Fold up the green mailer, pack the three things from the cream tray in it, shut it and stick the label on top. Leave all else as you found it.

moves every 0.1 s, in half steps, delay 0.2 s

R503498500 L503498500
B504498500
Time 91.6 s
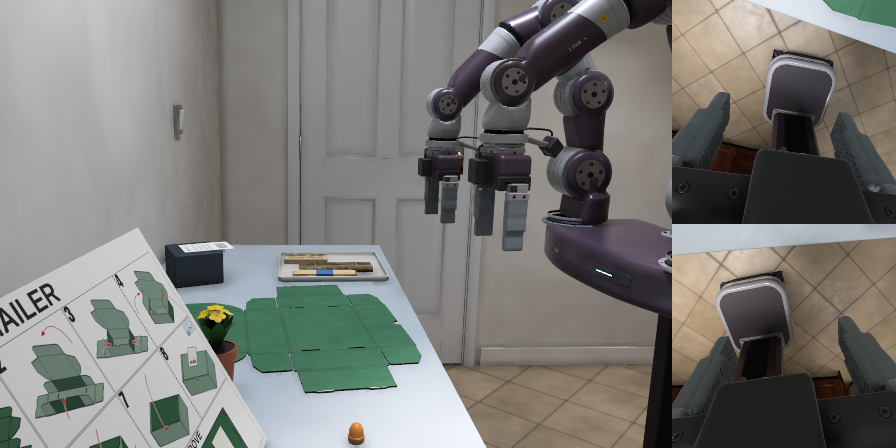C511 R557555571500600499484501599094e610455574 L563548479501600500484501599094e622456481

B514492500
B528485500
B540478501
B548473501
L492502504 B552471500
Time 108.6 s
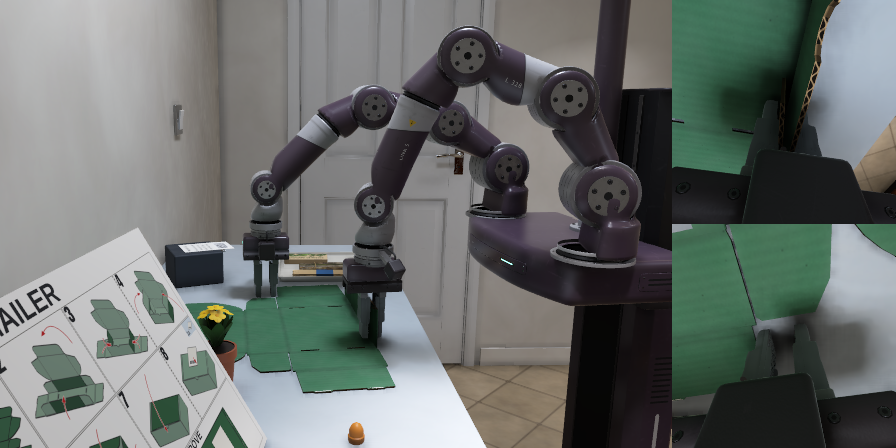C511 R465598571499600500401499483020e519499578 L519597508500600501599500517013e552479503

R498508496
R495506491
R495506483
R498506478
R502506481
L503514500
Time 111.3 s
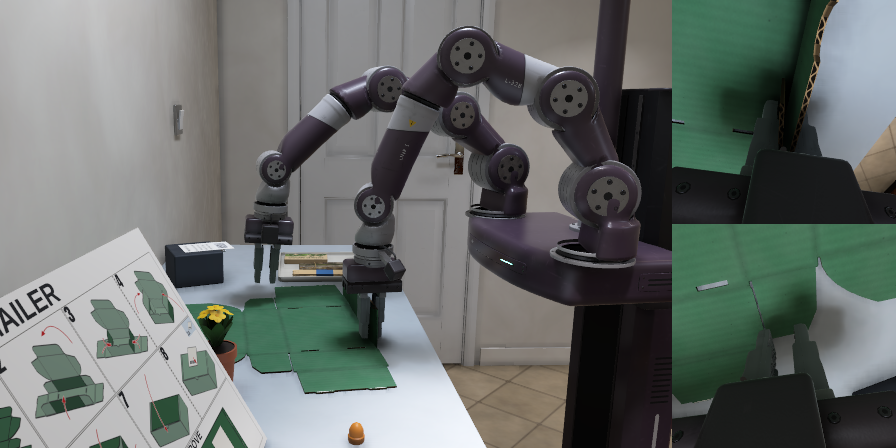C511 R467585553489599498402488484020e527489571 L519597508500600501598500517013e552479503

R513530433497500500500
R511544442
R509546461
R505538478
R502522491497500500500
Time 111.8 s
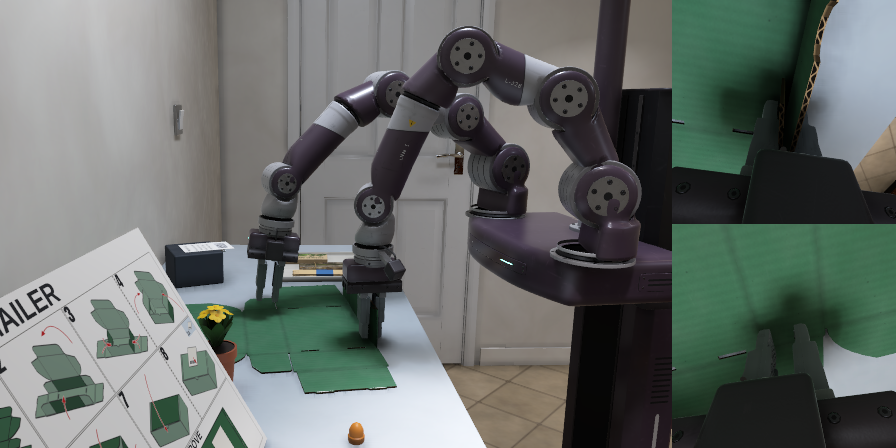C511 R470594539488599497402488484020e527494562 L519597508500600501598500517013e552479503

R501508498
hold
R501492506
R497464523
R493438541
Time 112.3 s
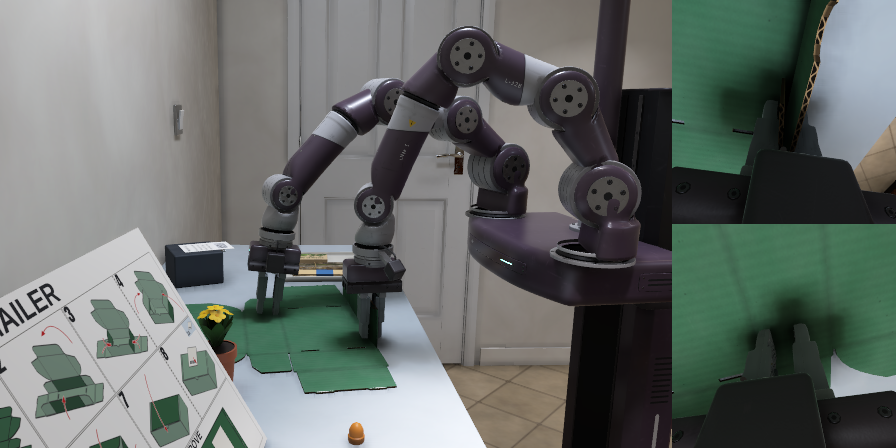C511 R470595539488599496402488484020e526496562 L519597508500600501598500517013e552479503

R494448533
R499478514503500500500
hold
hold
hold
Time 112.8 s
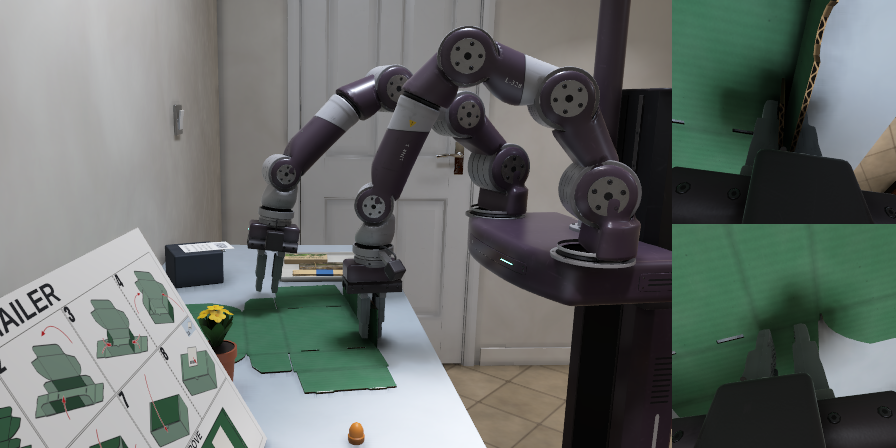C511 R469587544488599496402487484020e528490565 L519597508500600501598500517013e552479503

L503516500
L503518500
L503520500
hold
hold
R490504538502498491500
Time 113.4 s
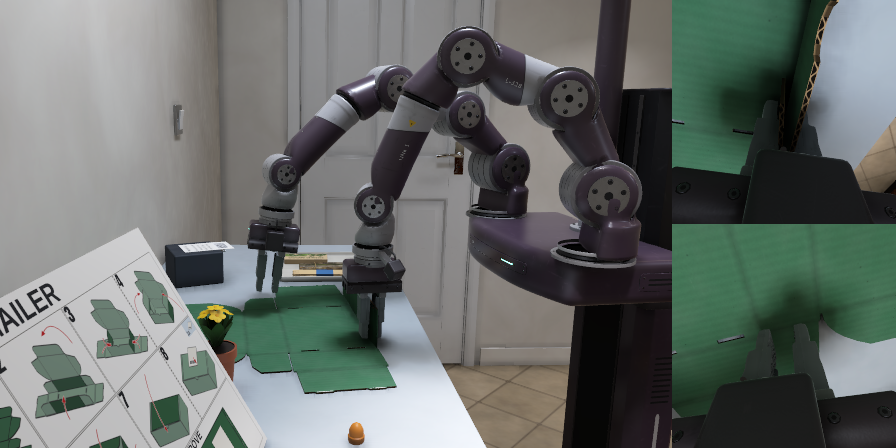C511 R469587544488599497402487484020e528490565 L519597508500600501598500517013e552479503

R481508577504498485500
R476512596504498483500
R479514591504500485500
R485524576505500491500
R489536555503500497500
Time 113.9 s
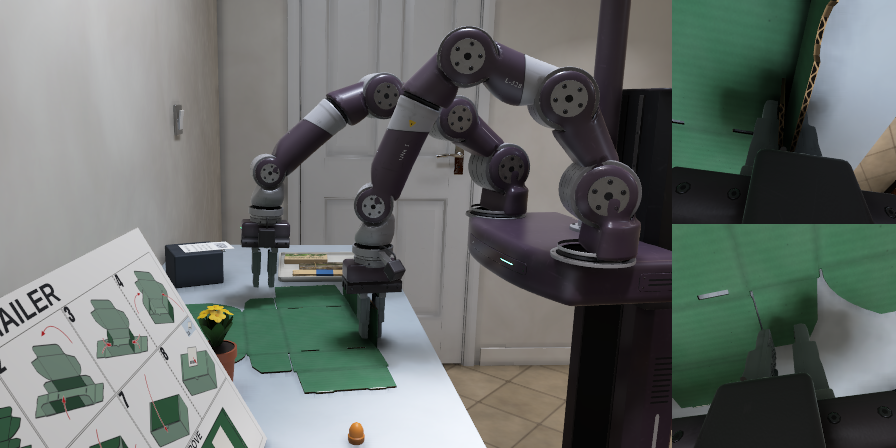C511 R465589561499600499402499483020e522495574 L519597508500600501598500517013e552479503

R495540532
R499536514
R499526504
R500516500
R500508500
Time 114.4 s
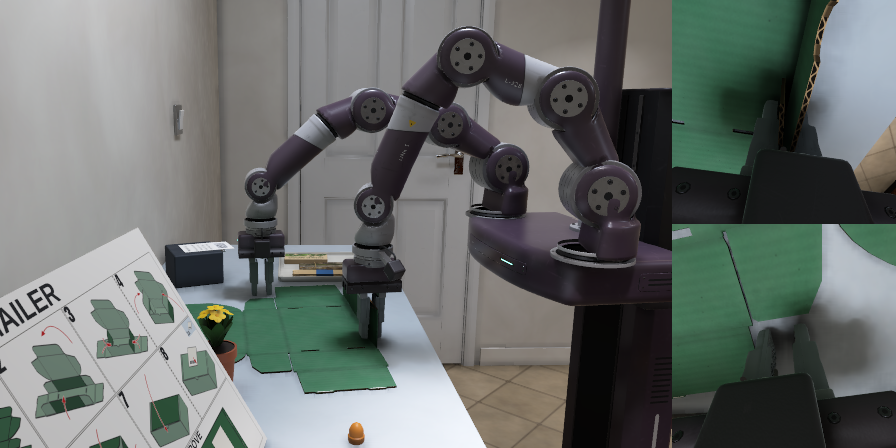C511 R463598569501600500402500483020e518501578 L519597508500600501598500517013e552479503

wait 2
R501504496
R500504490
R502504481500502500500
R503504477 L503520500
hold
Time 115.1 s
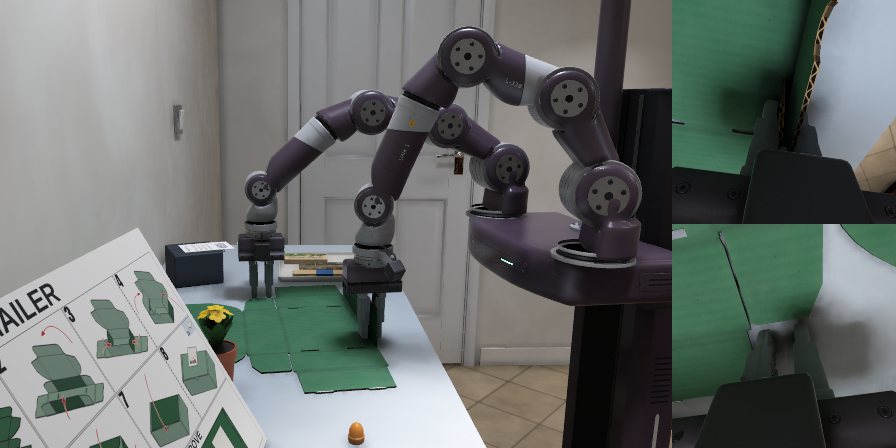C511 R463598568500600499401500483020e518502577 L519597508500600501598500517013e552479503

hold
R503504490
hold
hold
R503494490
R502484491
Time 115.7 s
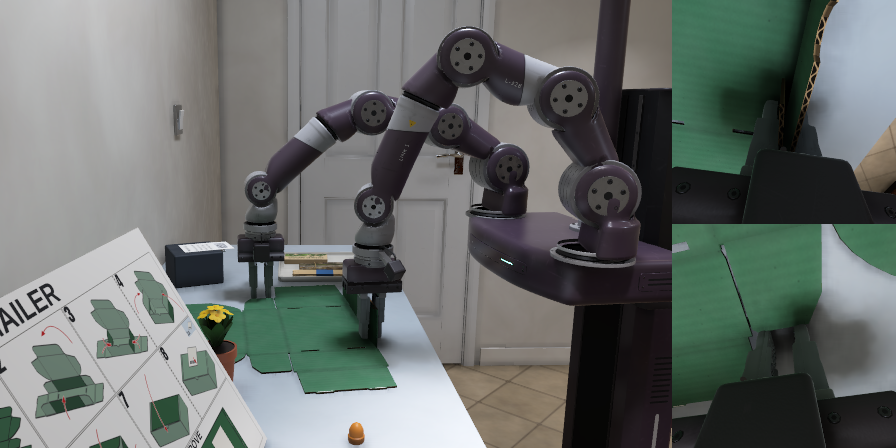C511 R463598567500600501401500483020e518502576 L519597508500600501598500517013e552479503

R503476490
R504474488
R504474485
R505476484
R505476481497500503500
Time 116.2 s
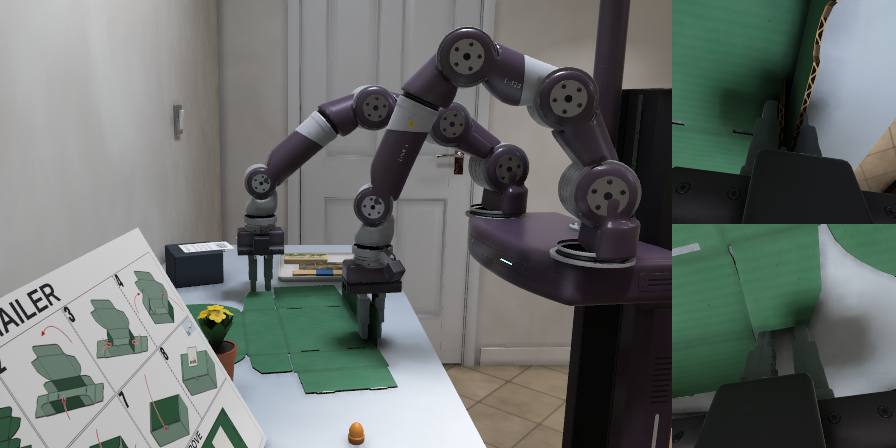C511 R463593566500600500401500483020e520499576 L519597508500600501598500518013e552479503

R505478478496500505500 L506520499
R507480472497500507500
R506482464497500507500
R510482446494500511500
R511486432493500512500 L503520500
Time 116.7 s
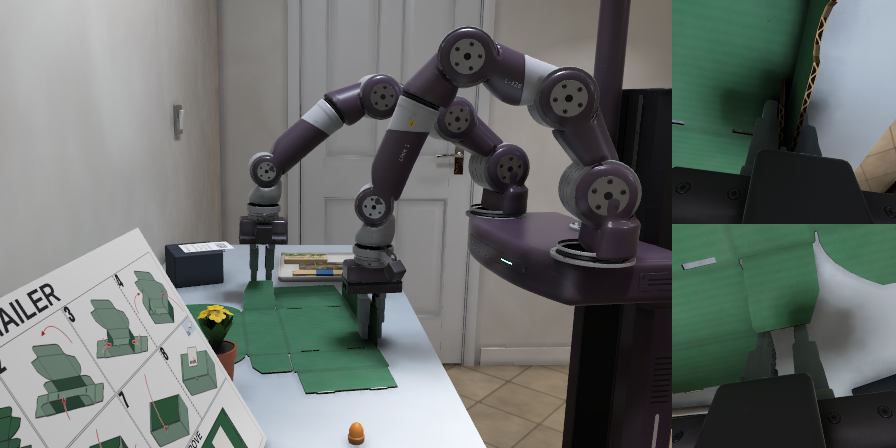C511 R464587562495600499402494483020e523493574 L519597508500600501598500518013e552479503

R513496423495500509500
R513506423
R511526429497500500500
R509542441
R508546458
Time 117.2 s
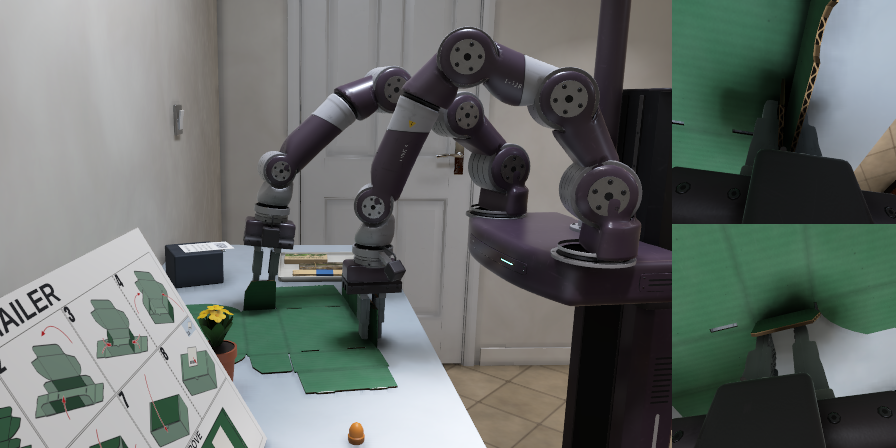C511 R467587543489599496402488483020e527492565 L519597508500600501598500518013e552479503

R506540477497500500500
R503524490
hold
hold
R497496503
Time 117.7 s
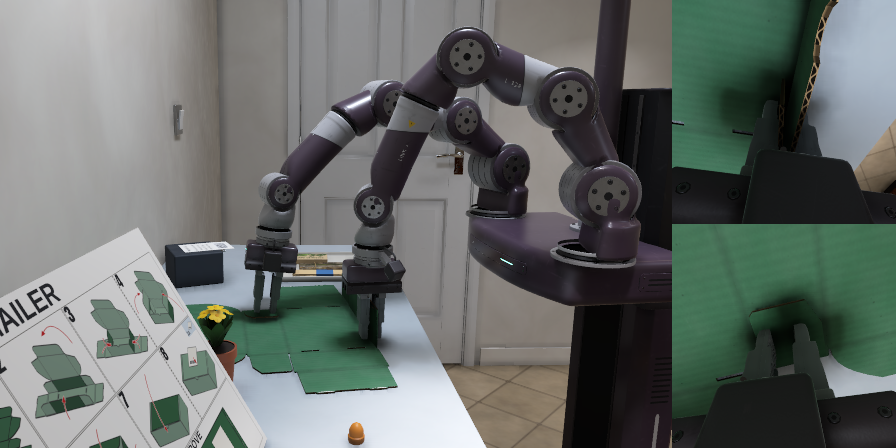C511 R469595537489599495402488484020e525497561 L519597508500600501598500518013e552479503

R495466522
R491440539
R494450533
R496478515503500500500
R499496502
hold
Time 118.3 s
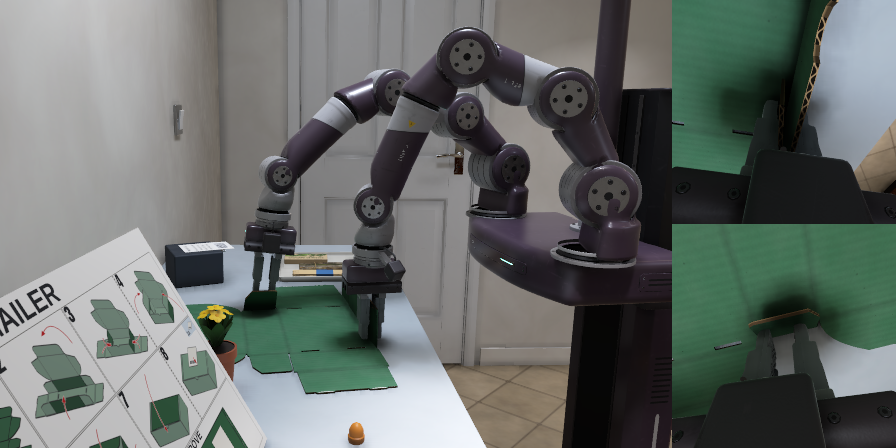C511 R468587543488599494402488484020e527491565 L519597508500600501598500518013e552479503

hold
R545484498503500490540
R590468500507502482540
R609462511507502482525
R608466525506500487500
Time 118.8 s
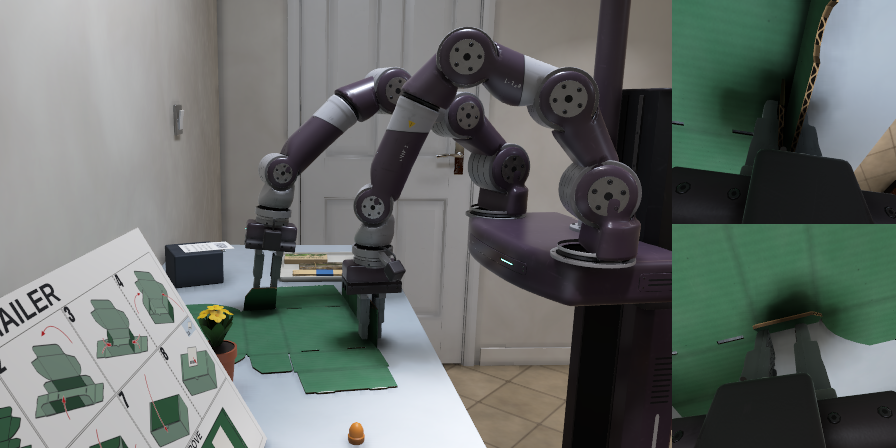C511 R476584543494600498402494484060e531486565 L519597508500600501598499518013e552479503

R604472537 L504520501
R602478546501500496500
R602484552
R601492556
R603496557
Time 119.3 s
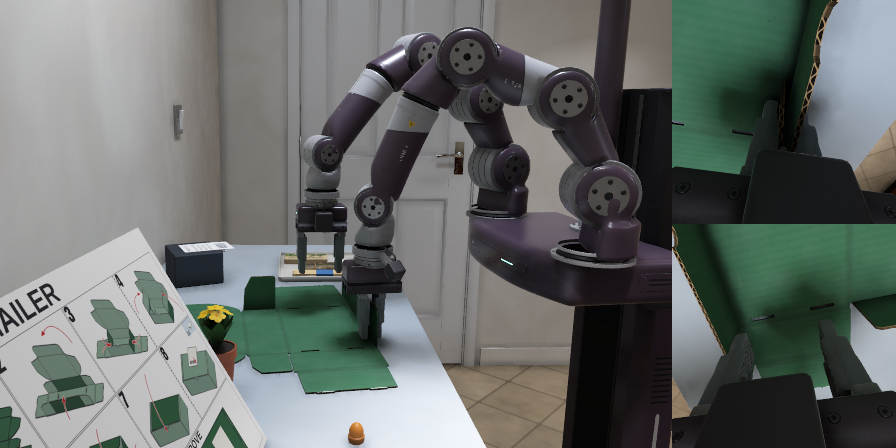C511 R500577551499600500401499484062e547470571 L519597508500600501598500518013e552479503

R597502555
R573530543
R548562533
R520584523e446540490 L503522500
R496584517e432552489
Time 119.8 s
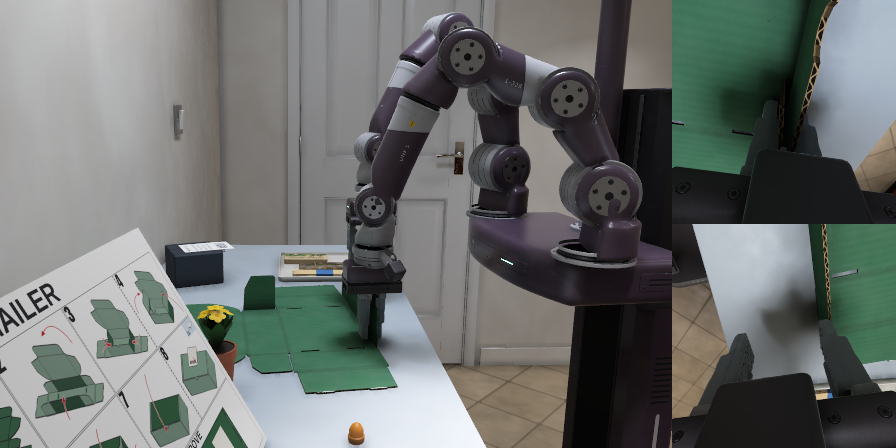C511 R523581564499600500401499484062e555466576 L519597508499600501598500518013e552479503

R457554515e439546500
R427522511e454532506
R418504488e463524498
R426500461
R447498435
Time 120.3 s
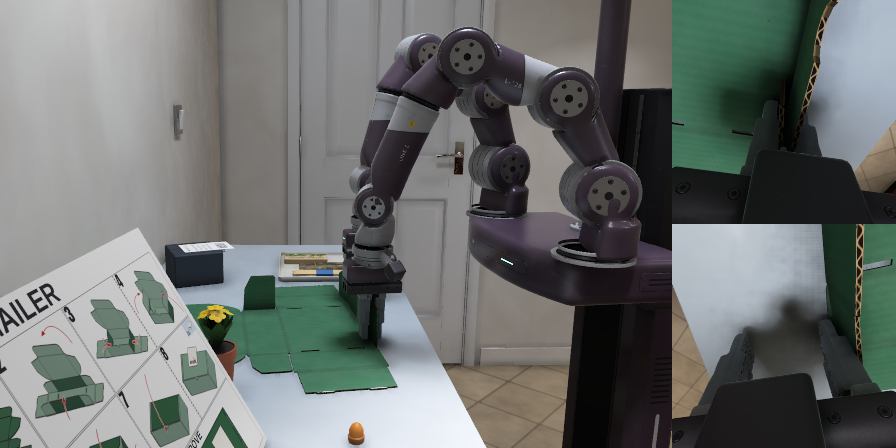C511 R515595567501600500401501484061e541476575 L519598508500600501598500518013e552479503

R473500419
R508500414
R533500421
R529500451
R512500482
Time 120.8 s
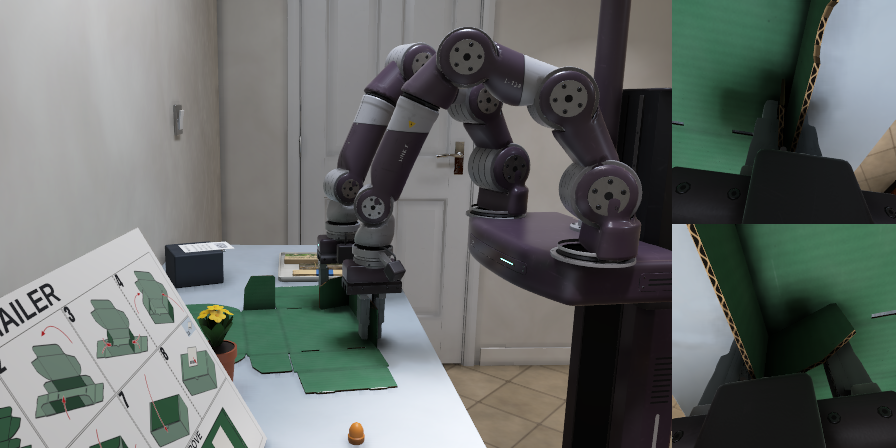C511 R508595549500600501401500484062e541479563 L519598508500600501598500518013e552479503

hold
hold
hold
R500500500498500499460
R500500500500500500460
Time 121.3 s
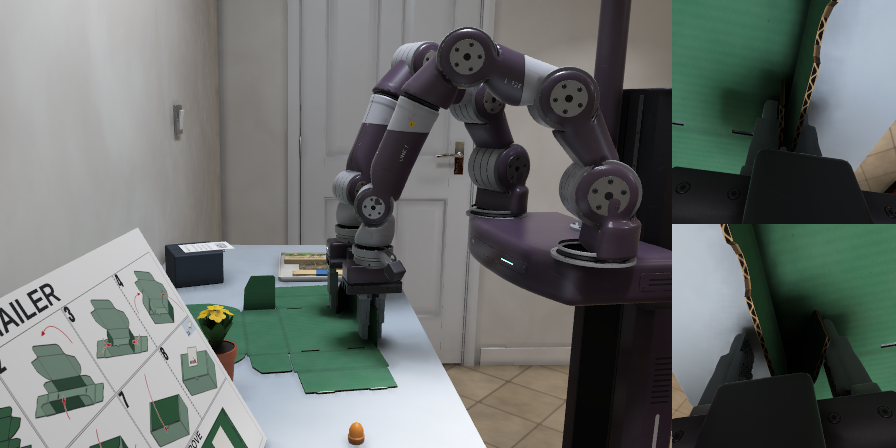C511 R511595545500600500401500484062e542479562 L519598508500600501598500518013e552479503

R500500500500500500460
R500500500500500500471
hold
R497502500
R497508500
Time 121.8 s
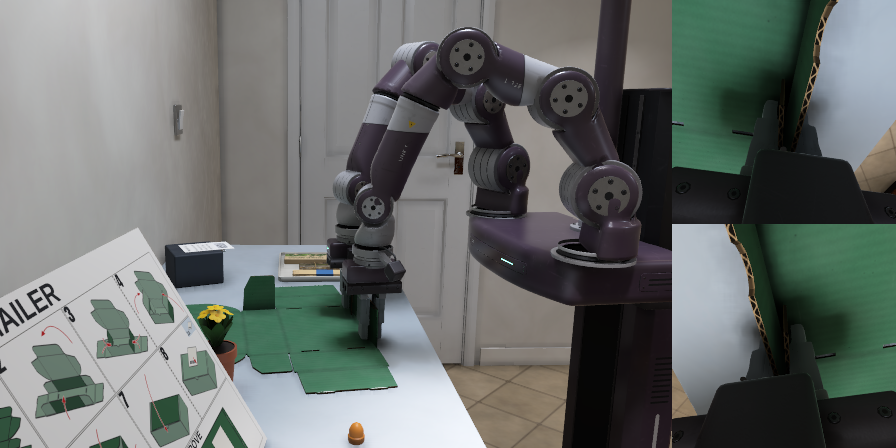C511 R511595545500600500401500484014e542479562 L519598508500600501598500518013e552479503

R497514500
R497518500
hold
R497520500 L506522499
hold
R499522502 L506524499
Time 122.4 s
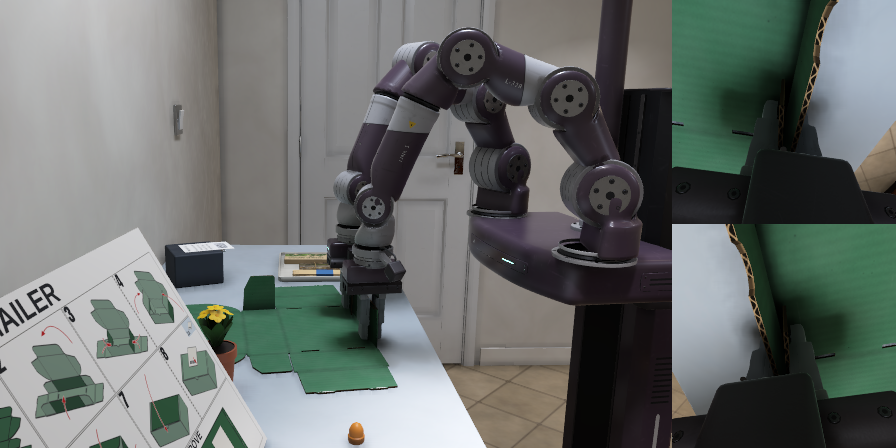C511 R511595545500600499401500484014e542479562 L519598508500600501598500518013e551480503

hold
hold
R499520502
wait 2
L500502500498502499510
L503496500498504499507
R499520502 L498458499497506500500
L497418497
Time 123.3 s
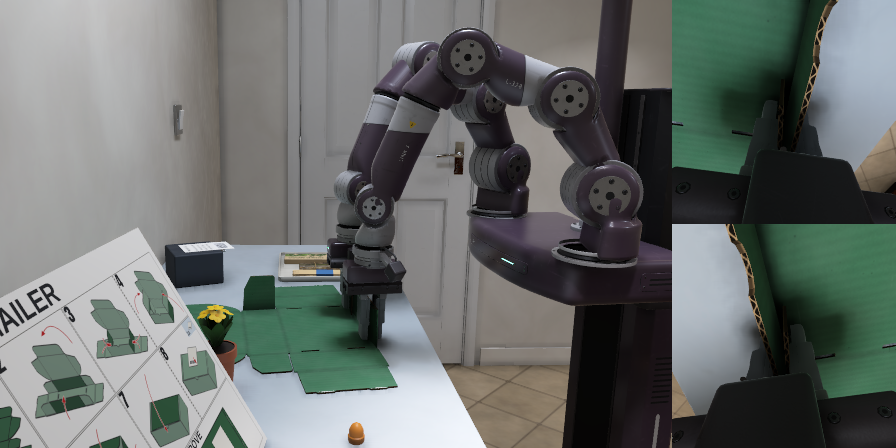C511 R511595545500600499401500484014e542479562 L519598508500600501598500518021e552479503

L495404496498504499500
L490418490
R499520502 L471456469
L446490446
R499522502 L427512431
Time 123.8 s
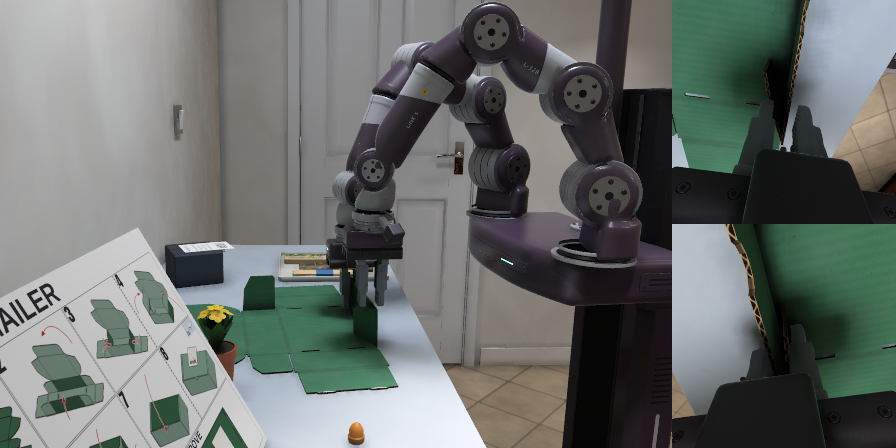C511 R511595545500600499401500484014e541479562 L517579506500600499599500514020e561469501

L421518426
L418520424
L419522425
L421528426
L425536427
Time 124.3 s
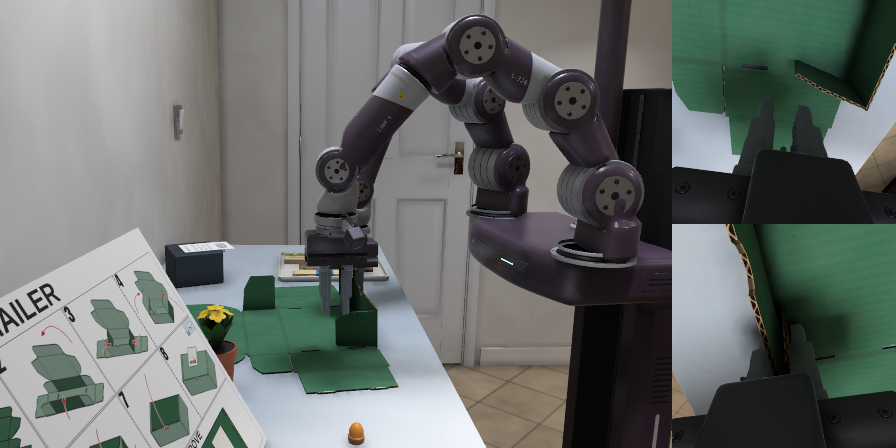C511 R511595545501600499401501484014e541479562 L499582488502600500599499514020e547480491

L430546431
L439552435
L461554456
L483550476
R500520503 L498538490
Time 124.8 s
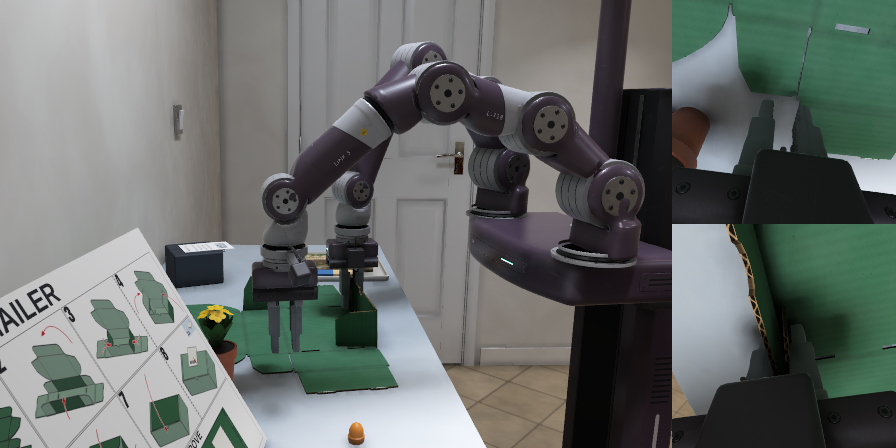C511 R511595545501600499401501484014e541479562 L482593471502600500599498514020e536498482

L500526497
L500514500499500502500
hold
hold
L503504503500496500500
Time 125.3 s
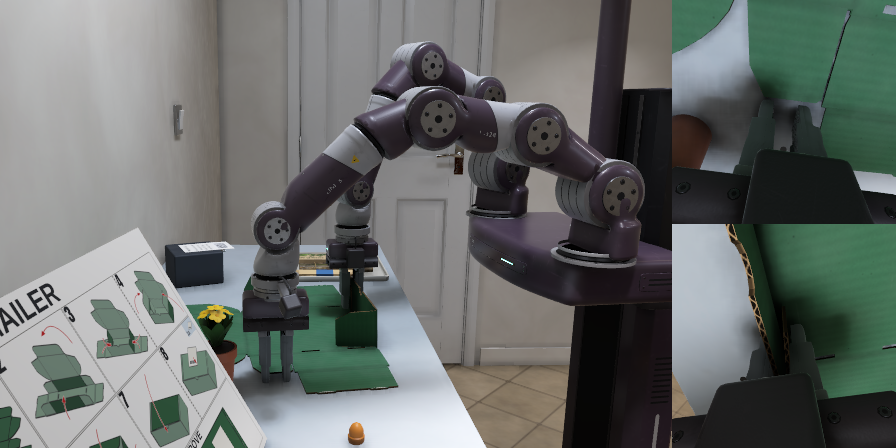C511 R511595545501600499401501484014e541479562 L481600469501600499599499515020e535502481

L507504508500494500500
L506504515
L502504522
L499504517500498500500
hold
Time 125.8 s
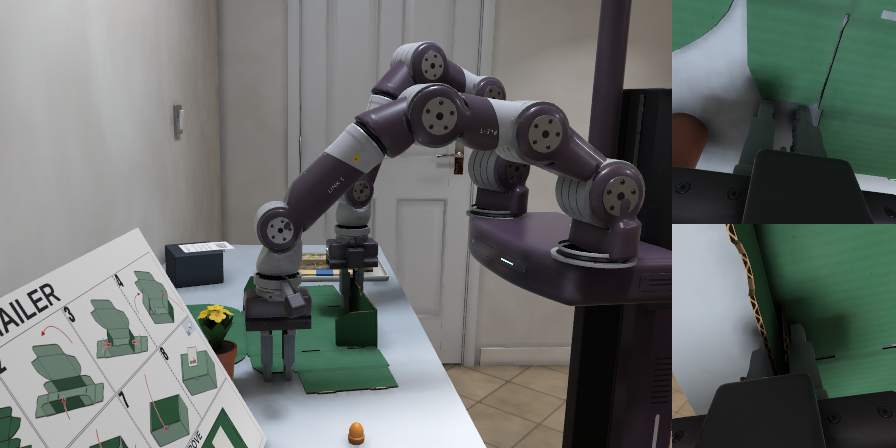C511 R511595545501600499401501484014e541479562 L482600471500600499599500517021e535501482

hold
L501494511
L501482511
L500476513
L502476514
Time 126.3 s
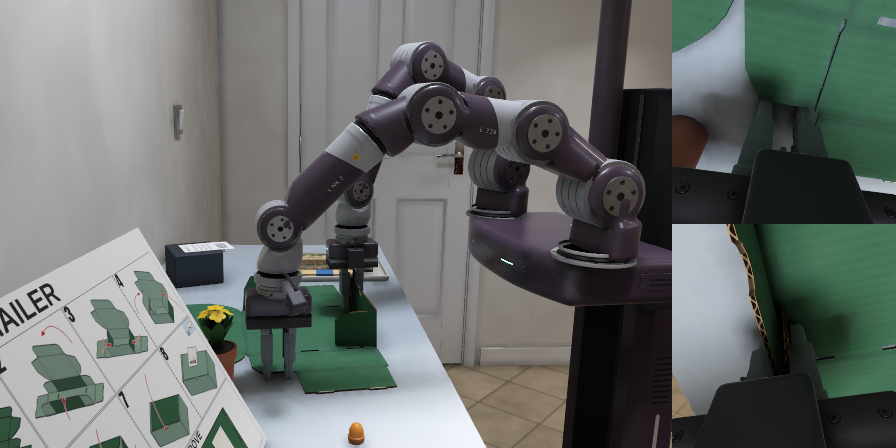C511 R511595545501600499401501484014e541479563 L481599471500600498598500518021e536499483

L500474513
L497474510
L497476513500500503500
L497478516499500504500
L497478520499500507500
